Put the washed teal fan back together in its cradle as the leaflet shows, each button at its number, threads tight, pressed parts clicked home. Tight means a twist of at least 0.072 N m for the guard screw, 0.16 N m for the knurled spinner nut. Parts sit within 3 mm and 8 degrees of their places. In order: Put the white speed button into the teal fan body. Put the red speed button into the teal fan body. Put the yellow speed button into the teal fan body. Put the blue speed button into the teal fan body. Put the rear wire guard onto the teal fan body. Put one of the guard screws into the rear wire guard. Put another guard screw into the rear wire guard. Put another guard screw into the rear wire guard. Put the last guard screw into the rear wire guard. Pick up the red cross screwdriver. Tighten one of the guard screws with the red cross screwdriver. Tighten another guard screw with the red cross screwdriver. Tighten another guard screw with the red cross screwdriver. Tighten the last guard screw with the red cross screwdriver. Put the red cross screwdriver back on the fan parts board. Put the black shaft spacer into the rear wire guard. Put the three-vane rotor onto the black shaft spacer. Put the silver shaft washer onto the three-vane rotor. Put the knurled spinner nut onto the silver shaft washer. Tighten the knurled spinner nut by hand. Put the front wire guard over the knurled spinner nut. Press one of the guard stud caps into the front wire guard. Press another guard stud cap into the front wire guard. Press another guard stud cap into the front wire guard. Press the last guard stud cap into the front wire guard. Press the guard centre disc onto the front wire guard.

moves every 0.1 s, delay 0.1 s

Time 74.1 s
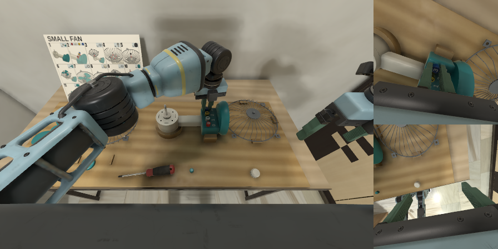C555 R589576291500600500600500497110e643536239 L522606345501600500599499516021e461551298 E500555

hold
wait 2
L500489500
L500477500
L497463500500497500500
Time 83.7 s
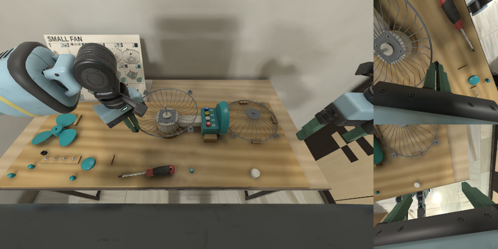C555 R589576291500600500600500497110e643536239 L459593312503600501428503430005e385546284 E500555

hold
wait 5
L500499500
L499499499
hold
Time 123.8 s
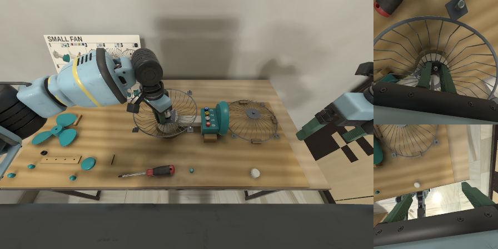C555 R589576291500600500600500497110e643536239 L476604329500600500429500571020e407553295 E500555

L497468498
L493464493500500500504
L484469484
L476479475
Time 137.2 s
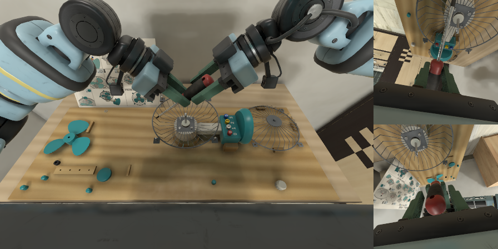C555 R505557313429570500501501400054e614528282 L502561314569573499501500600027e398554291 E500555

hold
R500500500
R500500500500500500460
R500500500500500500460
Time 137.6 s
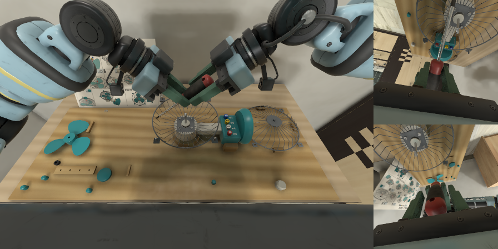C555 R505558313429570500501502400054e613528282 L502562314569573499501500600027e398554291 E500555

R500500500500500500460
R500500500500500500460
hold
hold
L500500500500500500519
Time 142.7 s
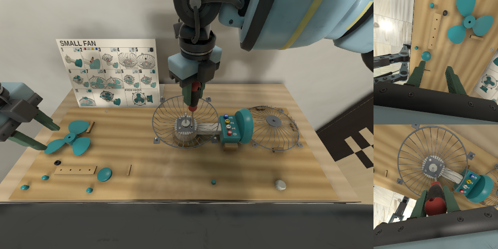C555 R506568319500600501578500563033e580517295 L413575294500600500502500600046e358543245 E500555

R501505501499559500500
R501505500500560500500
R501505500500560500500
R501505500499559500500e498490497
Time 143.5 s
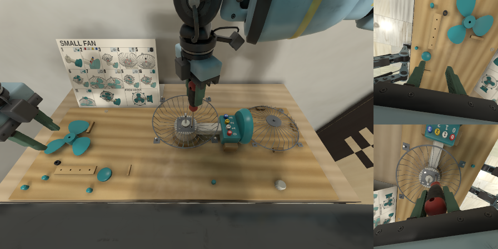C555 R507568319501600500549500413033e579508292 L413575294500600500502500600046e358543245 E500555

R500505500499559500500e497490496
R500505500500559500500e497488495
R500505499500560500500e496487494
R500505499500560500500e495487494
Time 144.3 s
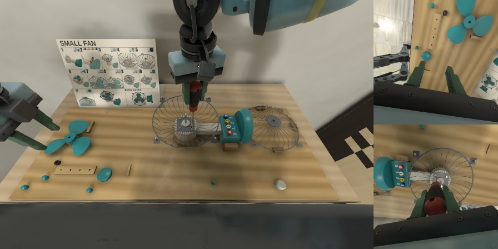C555 R507568318500600499403499477033e575497287 L413575294500600500502500600046e358543245 E500555

R499505500500560500500
R499505500500559500500
R499506501499555500500
R499505501499535500500
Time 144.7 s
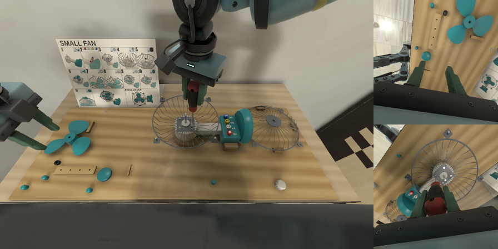C555 R507568318499600500420499559033e572490283 L413575294500600500502500600046e358543245 E500555

R500505500500514500500
R500505500
hold
hold
R500500500
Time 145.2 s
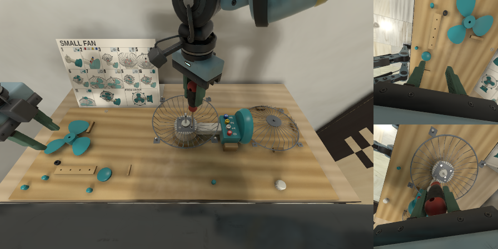C555 R507568318499600500434499575033e570488282 L413575294500600500502500600046e358543245 E500555

R500496500500496500500e504503502
R500495499500478500500e515521514
R501497500500458500500e520535522
R502499501500448500500
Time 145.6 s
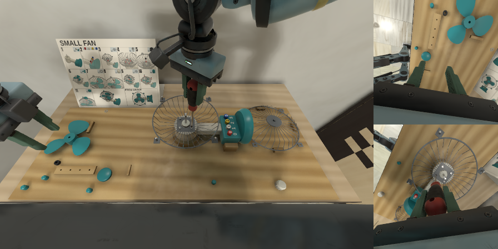C555 R507567318499600499419500558033e573491284 L413575294500600500502500600046e358543245 E500555

R501499501500446500500
R500499500501446500500
R501500500501446500500
R501500500500446500500
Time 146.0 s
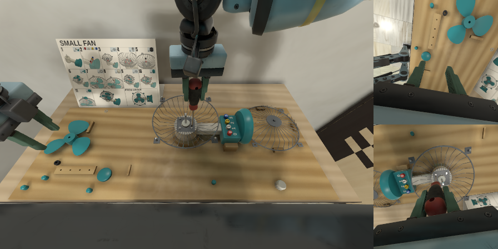C555 R507566318499600499402499483033e578501289 L413575294500600500502500600046e358543245 E500555

R501500500500446499500
R500500501500446499500e501509504
R500500501500446500500
R500500501500446500500
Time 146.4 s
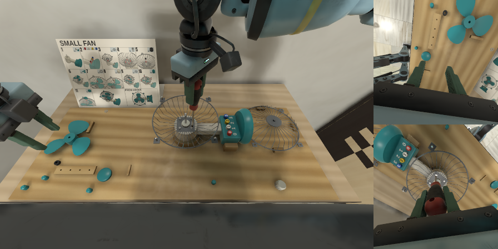C555 R507567319501600499436500423033e579507292 L413575294500600500502500600046e358543245 E500555

R501501500500446500500
R500500500500445500500e501509503
R499500501500445500500
R499500501500446500500
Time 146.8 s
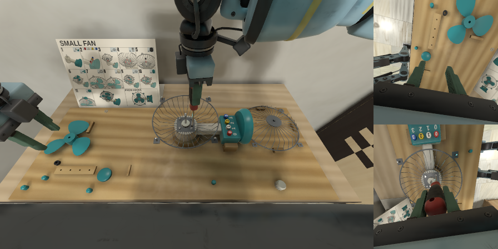C555 R507566319501600500522500402033e579512293 L413575294500600500502500600046e358542245 E500555

R499500501500450500500e501507502
R500504500500468500500
R500506500
R500505500500498500500
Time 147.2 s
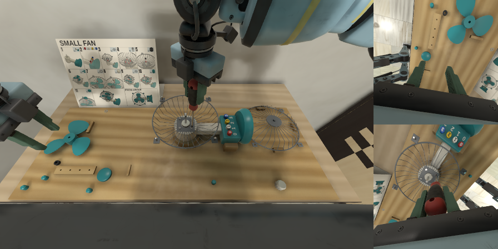C555 R507568319501600500572499430033e579515295 L413575294500600500502500600046e358543245 E500555

hold
hold
R500502500500524500500
R501502499500549500500
R501503499500559500500
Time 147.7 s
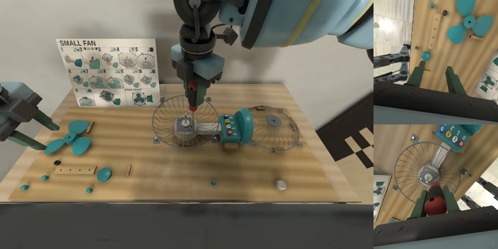C555 R507568319501600500563500422033e580515295 L413575294500600500502500600046e358543245 E500555

R500503499500559500500e499488496
R500503499499560500500
R500503499499560500500
R500503499500559500500
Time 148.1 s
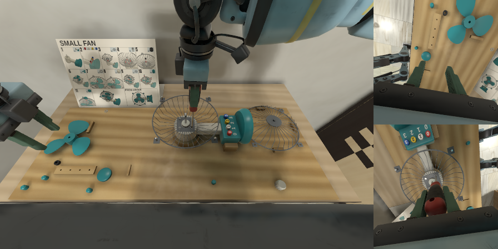C555 R507568319501600500481500402033e579511293 L413575294500600500502500600046e358543245 E500555

R500503499500560500500e497487495
R499503500499559500500
R499503500499559500500
R499503500499560500500
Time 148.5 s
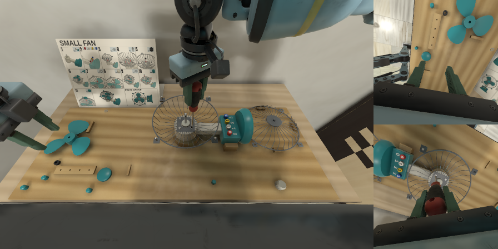C555 R507568318500600499418499442033e579506291 L413575294500600500502500600046e358543245 E500555

R499503500500560500500e495485494
R499503500500559500500
R499503500500560500500
R499503501499560500500e493485492
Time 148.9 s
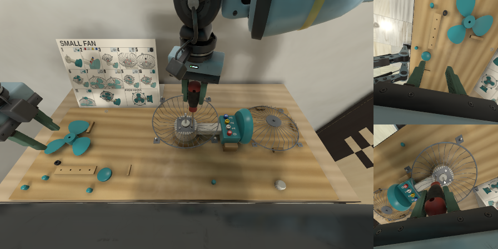C555 R507569318499600499406499535033e577500289 L413575294500600500502500600046e358543245 E500555

R499503501499555500500
R499503500500535500500 L500500500
R500503500500513500500
hold
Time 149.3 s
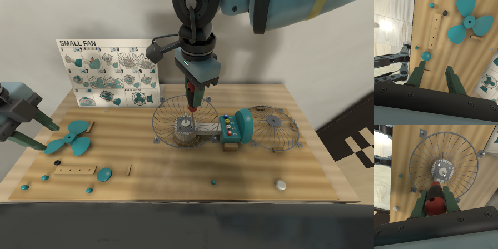C555 R506568319499600500451500587033e574494286 L413575294500600500502500600046e358543245 E500555

hold
R500499500
R500495500500496500500e503505503
R500494500500476500500e507513507
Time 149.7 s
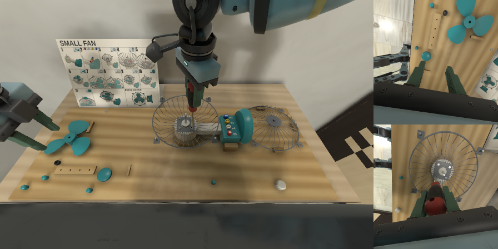C555 R506568318499600500456500590033e574494286 L413575294500600500502500600046e358543245 E500555

R501497500500454500500
R501500500500444500500
R501500500500442500500
R501500500501442500500
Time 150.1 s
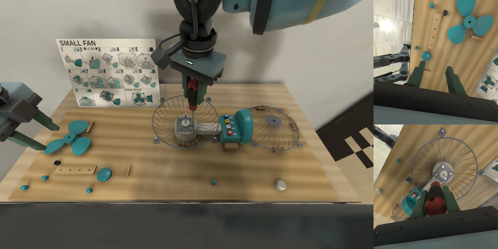C555 R507567318499600499421500561033e577500289 L413575294500600500502500600046e358543245 E500555

R501500500501441500500
R501500499500441500500e502511505
R501500500500441500500
R501500501501441500500
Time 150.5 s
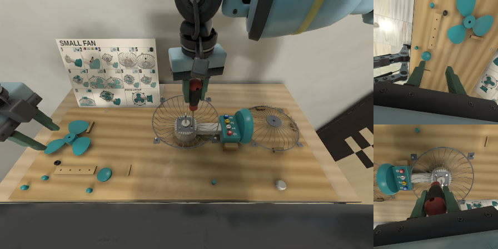C555 R507567318500600499405499469033e579507292 L413575294500600500502500600046e358543245 E500555

R501500501501442500500
R500499501500441500500e501509503
R500500501500441499500
R499500500500443500500e499503501
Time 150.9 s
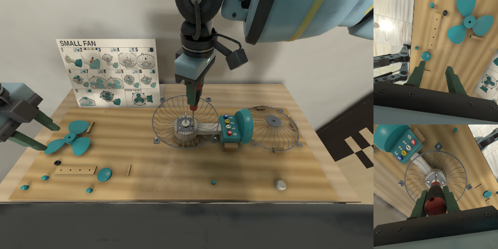C555 R507567319500600499463500407033e580512294 L413575294500600500502500600046e358543245 E500555

R499500500500445500500
R500499501501445500500
R500500501501443500500e501507502
R499500501500442500500
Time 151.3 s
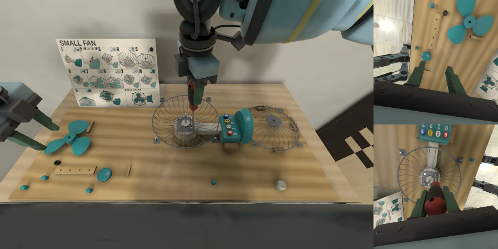C555 R507567319501600500544500410033e579514294 L413575294500600500502500600046e358543245 E500555

R499500501500441500500
R499500500500441500500
R499500500501441500500e500507502
R499500499501441500500
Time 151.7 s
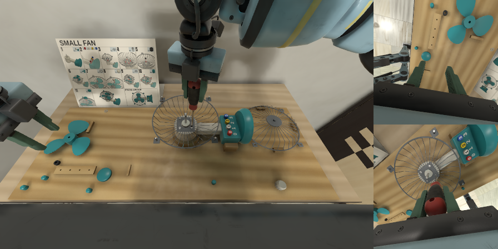C555 R507567319500600501597500476033e580518296 L413575294500600500502500600046e358542245 E500555

R499500499500443499500
R499503500500461499500
R500506500500484500500
R500504500
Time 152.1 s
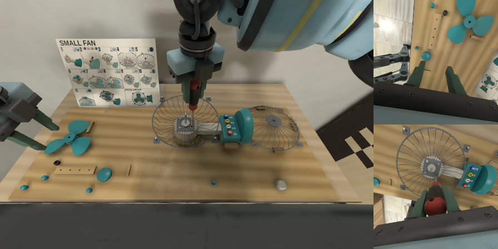C555 R506567319500600501587499549033e579522296 L413575294500600500502500600046e358542245 E500555

hold
R500501500500500500500
hold
R500501500500501500500
R500501500500519500500
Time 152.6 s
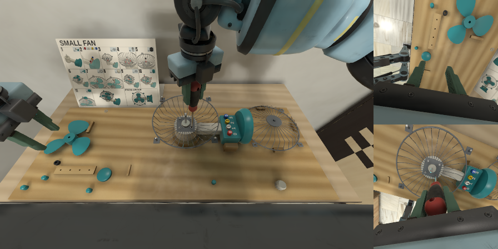C555 R506568319500600501586500552033e580522297 L413575294500600500502500600046e358542245 E500555

R501501501499543500500e500492498
R501501501499556500500
R501502500500559500500
R501502499500559500500
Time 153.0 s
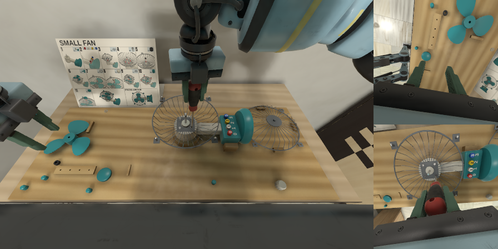C555 R507568319500600501600500502033e580520296 L413575294500600500502500600046e358542245 E500555

R501502500500558500500e500492498
R501502500499558500500
R501502500499559500500
R501502499500559500500e499490497
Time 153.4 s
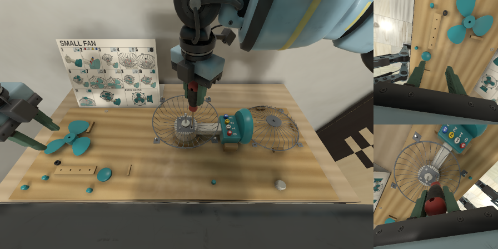C555 R507569319501600500566500425033e580517295 L413575294500600500502500600046e358543245 E500555

R500502499500559500500
R500502499500559500500
R500502499500559500500e499488496
R500502499500559500500
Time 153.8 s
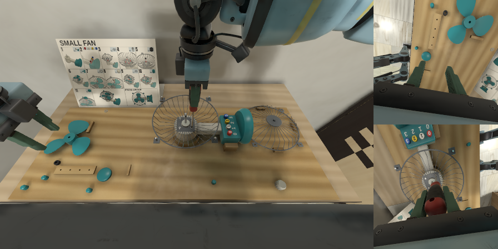C555 R507568319501600500485500401033e580513294 L413575294500600500502500600046e358543245 E500555

R499502499500558500500
R499502499499559500500
R499502500499559500500e497487495
R499502500499559500500
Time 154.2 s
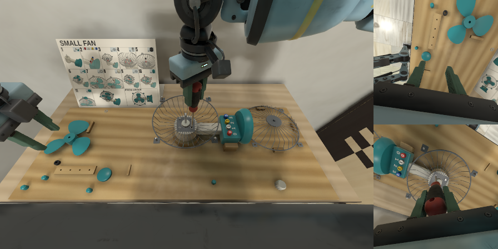C555 R507568318500600499415500448033e579508292 L413575294500600500502500600046e358543245 E500555

R499502500500559500500
R499502500500558500500
R499502500500559500500
R499503500500558500500e492484493
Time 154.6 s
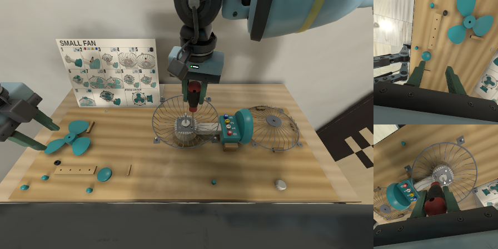C555 R507568318499600499402499522033e578502290 L413575294500600500502500600046e358543245 E500555

R499503501499557500500
R499503501499539500500
R499502500500516500500
hold
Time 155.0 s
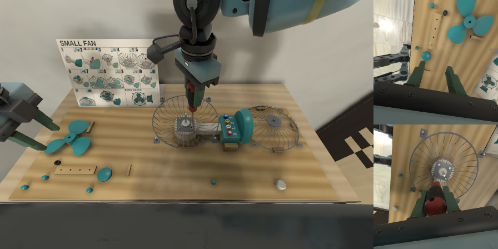C555 R506569319499600500453500589033e575497287 L413575294500600500502500600046e358543245 E500555

R500502500500500500500
hold
R500499500
R500496500500498500500
R500495500500480500500
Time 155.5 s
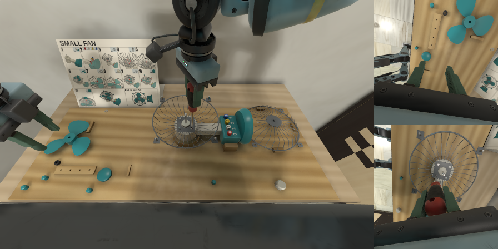C555 R506568318499600500456500590033e575496287 L413575294500600500502500600046e358543245 E500555

R500496500500457500500
R501499499500444500500
R501500500500442500500e505513506
R501500500501441500500
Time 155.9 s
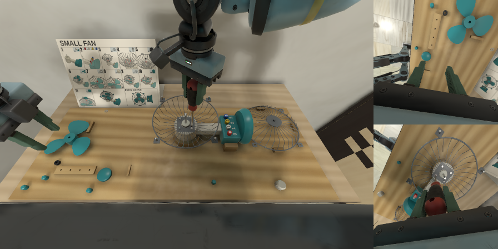C555 R506567318499600499424500565033e577500289 L413575294500600500502500600046e358543245 E500555

R501500499501441500500
R501500500501441500500
R501500501500441500500e501511505
R501500501500441500500
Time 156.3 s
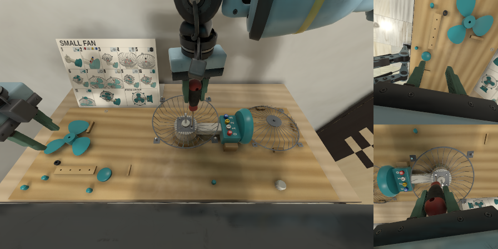C555 R507567318500600499404500473033e579506291 L413575294500600500502500600046e358543245 E500555

R501500500500441500500
R501500500501441500500
R500499501501441500500e500508503
R500500501500441499500
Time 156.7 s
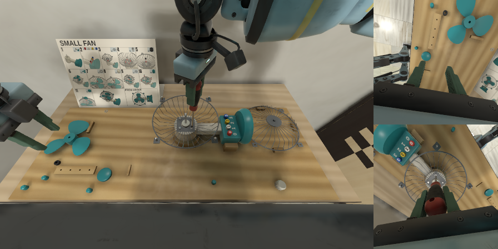C555 R507567319500600499459500409033e580511293 L413575294500600500502500600046e358543245 E500555

R499500501500441499500
R499500501500441500500
R500500501500442500500e501507502
R500500501500442500500
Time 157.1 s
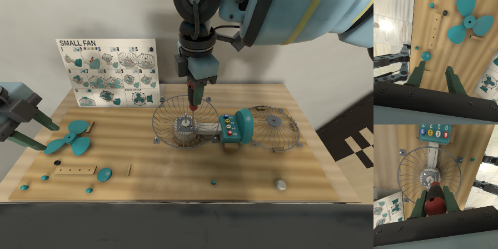C555 R507567319501600500544500410033e579516295 L413575294500600500502500600046e358543245 E500555

R499500500500441500500
R499500500500441500500
R499500500501441500500e499506502
R499500500501442500500
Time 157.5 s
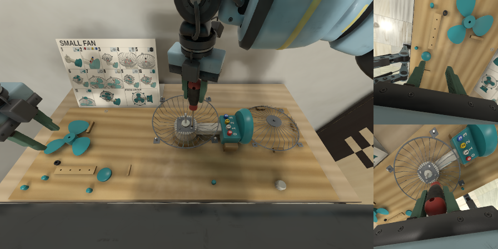C555 R507567319500600501597500476033e580519296 L413575294500600500502500600046e358543245 E500555

R499500499500443500500
R499503499500461500500
R499505500500484500500
R500504500
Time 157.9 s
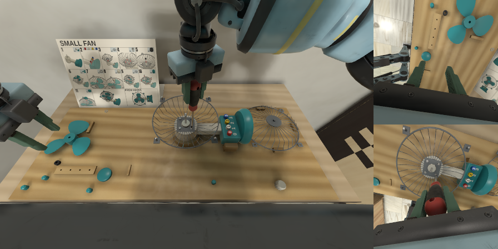C555 R506568319499600501587500549033e580523297 L413575294500600500502500600046e358543245 E500555

R500502500
R500501500500500500500
hold
R500501500500502500500
R500501500500520500500
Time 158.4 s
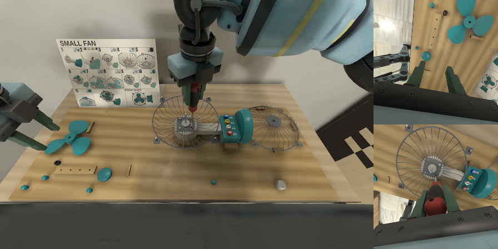C555 R506569319500600501586500552033e580523297 L413575294500600500502500600046e358543245 E500555

R501501500500542500500e501492498
R501502500499555500500
R501502501499559500500
R501502500499559500500
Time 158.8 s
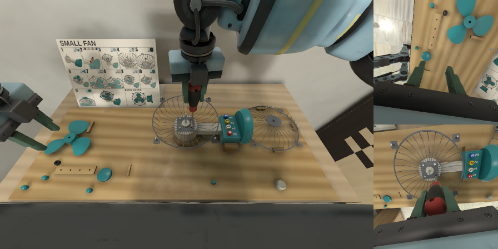C555 R507569319500600501600500503033e580521296 L413575294500600500502500600046e358543245 E500555

R501502500500558500500
R501503499500559500500e501490497
R501503499500559500500
R501503499499559500500
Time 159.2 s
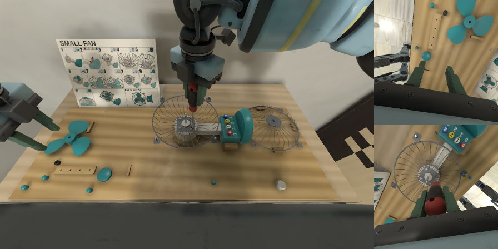C555 R507569319501600501566500425033e580518296 L413575294500600500502500600046e358543245 E500555

R500503500499559500500
R500503499499559500500
R500503499500559500500e499490497
R500503499500559500500
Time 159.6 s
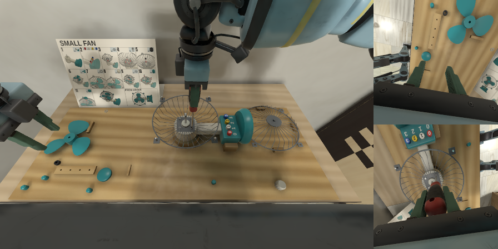C555 R507569319501600500485500401033e579514295 L413575294500600500502500600046e358543245 E500555

R500503499499559500500e498488496
R499503500499559500500
R499503499499559500500
R499503499500559500500
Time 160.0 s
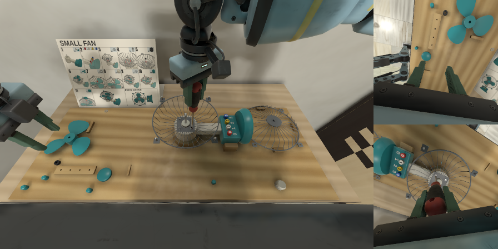C555 R507569319500600499415499448033e579509293 L413575294500600500502500600046e358543245 E500555

R499503500500559500500e497487495
R499503500499559500500
R499503501499559500500
R499503501499558500500
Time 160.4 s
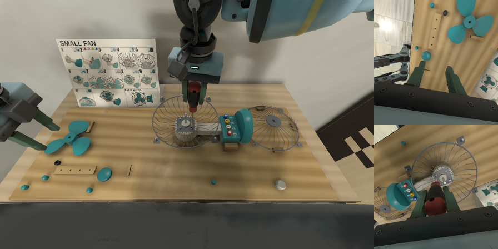C555 R507569318499600499405499533033e578504291 L413575294500600500502500600046e358543245 E500555

R499503501500557500500e493485493
R499503500500539500500
R500503500500516500500
hold
